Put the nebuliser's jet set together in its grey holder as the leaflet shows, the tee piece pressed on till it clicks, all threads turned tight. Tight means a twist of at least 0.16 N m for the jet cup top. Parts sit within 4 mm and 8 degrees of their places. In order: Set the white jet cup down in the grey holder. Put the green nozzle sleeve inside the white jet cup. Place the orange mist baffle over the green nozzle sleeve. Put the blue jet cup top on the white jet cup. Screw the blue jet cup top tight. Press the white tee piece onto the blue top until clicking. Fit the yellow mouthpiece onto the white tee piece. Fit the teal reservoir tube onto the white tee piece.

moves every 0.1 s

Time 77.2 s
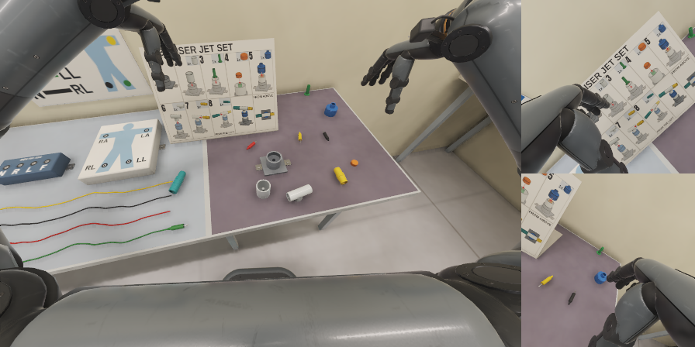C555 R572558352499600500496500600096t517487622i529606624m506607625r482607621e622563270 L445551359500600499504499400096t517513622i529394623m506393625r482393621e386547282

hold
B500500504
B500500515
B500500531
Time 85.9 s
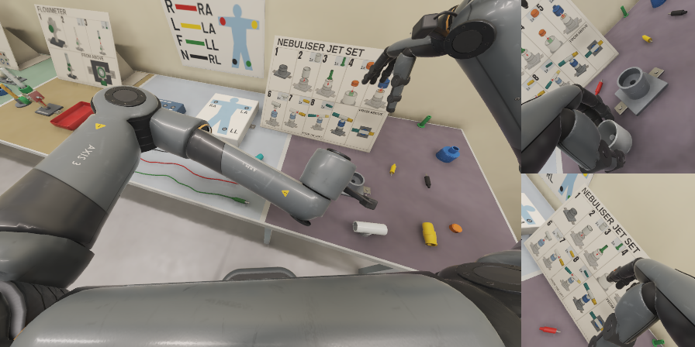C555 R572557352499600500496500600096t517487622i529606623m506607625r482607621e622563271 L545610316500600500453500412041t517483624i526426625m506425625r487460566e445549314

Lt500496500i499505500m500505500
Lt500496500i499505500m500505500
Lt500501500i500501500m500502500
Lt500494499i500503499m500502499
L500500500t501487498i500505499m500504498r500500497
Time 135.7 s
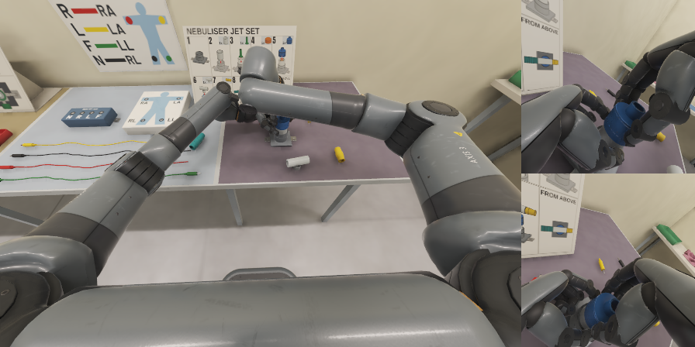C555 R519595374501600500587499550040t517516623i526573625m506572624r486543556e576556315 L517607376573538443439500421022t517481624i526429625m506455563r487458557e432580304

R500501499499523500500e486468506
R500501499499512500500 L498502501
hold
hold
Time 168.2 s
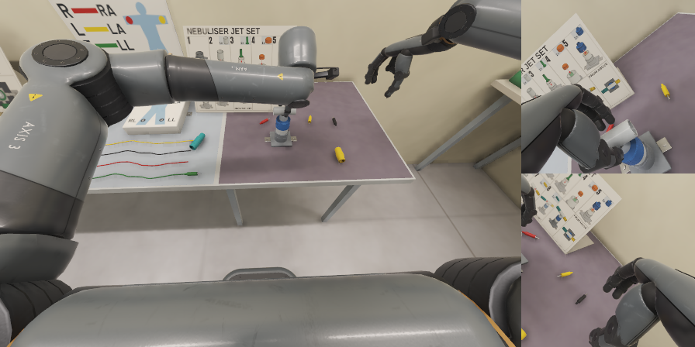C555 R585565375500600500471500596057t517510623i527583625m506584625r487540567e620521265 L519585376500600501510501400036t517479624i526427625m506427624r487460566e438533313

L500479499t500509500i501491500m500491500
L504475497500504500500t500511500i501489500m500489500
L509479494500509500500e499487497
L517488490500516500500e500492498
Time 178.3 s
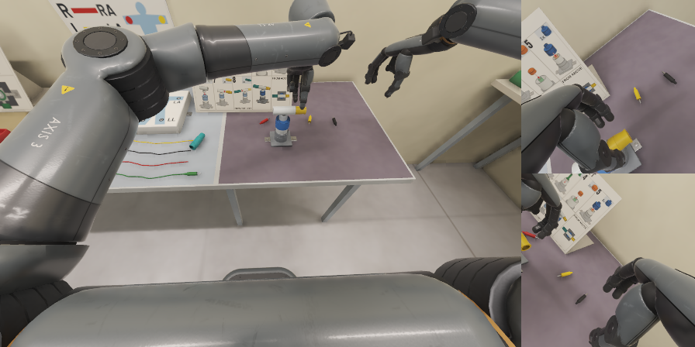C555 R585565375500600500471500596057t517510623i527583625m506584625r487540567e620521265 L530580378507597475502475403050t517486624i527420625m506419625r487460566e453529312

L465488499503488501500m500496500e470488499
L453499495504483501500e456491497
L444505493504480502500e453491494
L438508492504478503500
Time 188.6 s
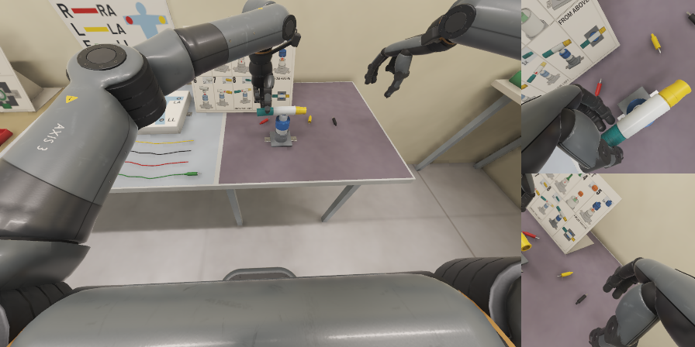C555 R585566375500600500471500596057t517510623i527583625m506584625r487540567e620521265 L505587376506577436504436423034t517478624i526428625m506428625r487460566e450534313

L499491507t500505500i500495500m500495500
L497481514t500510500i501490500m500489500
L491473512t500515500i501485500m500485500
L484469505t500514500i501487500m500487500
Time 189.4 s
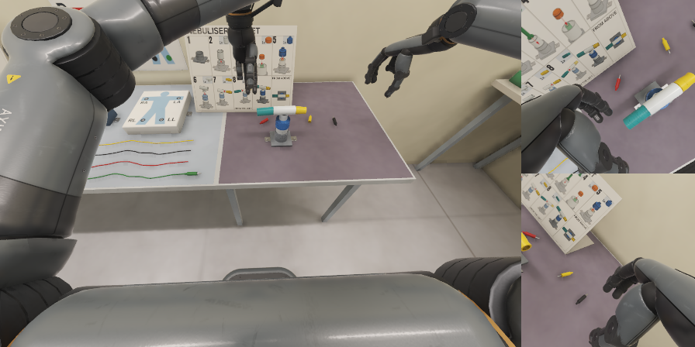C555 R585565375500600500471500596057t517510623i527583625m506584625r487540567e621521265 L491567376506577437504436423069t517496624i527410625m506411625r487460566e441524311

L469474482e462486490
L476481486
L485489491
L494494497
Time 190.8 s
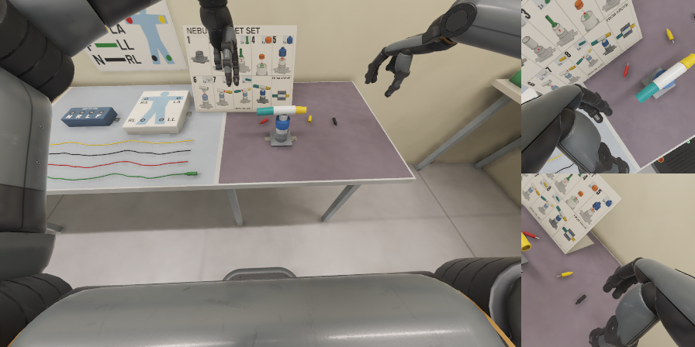C555 R585565375500600500471500596057t517510623i527583625m506584625r487540567e620521265 L480558370506577436504436423070t517497624i527410625m506410625r487460566e428520307

done
